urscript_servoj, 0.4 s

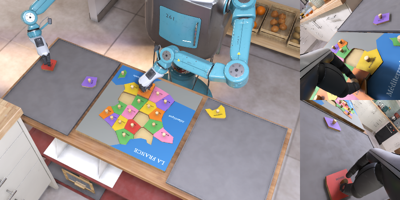R joints 63 73 -71 60 128 -60 -81, 477 -527 40, 0 0 -100, 65 76 0, 8, tips 15 31 125, 15 65 126, 6 43 74. L joints 77 22 -95 116 35 -71 77, 418 -27 51, -9 -8 -99, -90 44 5, 2, tips 15 -34 124, 16 -57 126, 6 -45 63. Torso joints 264. Base. Camera 1258 395 1281, -52 -25 -81, -45 90 1
servoj([1.0988, 1.2823, -1.2352, 1.0507, 2.2380, -1.0512, -1.4171]) # right
rq_move(235) # right
set_thumb([0.015, 0.031, 0.125]) # right
set_index([0.015, 0.065, 0.126]) # right
set_middle([0.006, 0.043, 0.074]) # right
servoj([1.3506, 0.3812, -1.6515, 2.0178, 0.6022, -1.2476, 1.3431]) # left
rq_move(249) # left
set_thumb([0.015, -0.034, 0.124]) # left
set_index([0.016, -0.057, 0.126]) # left
set_middle([0.006, -0.045, 0.063]) # left
set_torso([0.264])
set_base([0.000, 0.000, 0.0000])

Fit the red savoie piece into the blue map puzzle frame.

servoj([1.0867, 1.2715, -1.2337, 1.0359, 2.2430, -1.0445, -1.4308]) # right
rq_move(255) # right
set_thumb([0.015, 0.038, 0.125]) # right
set_index([0.016, 0.056, 0.126]) # right
set_middle([0.006, 0.044, 0.073]) # right
servoj([1.3445, 0.3579, -1.6734, 2.0079, 0.5599, -1.2804, 1.3481]) # left
rq_move(255) # left
set_thumb([0.016, -0.043, 0.122]) # left
set_index([0.018, -0.047, 0.123]) # left
